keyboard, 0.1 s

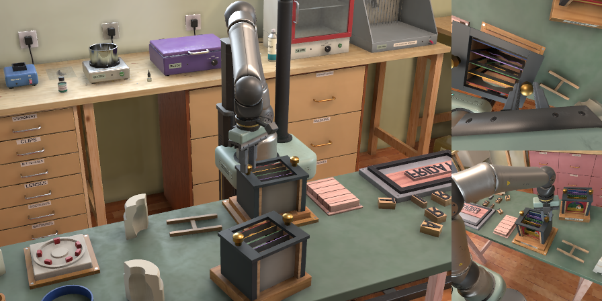R 54 759 1460, 0 100 0, -68 0 -74, 24. Base. Camera 934, 0 44 90, 100 1 0

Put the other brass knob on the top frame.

> e10 x8
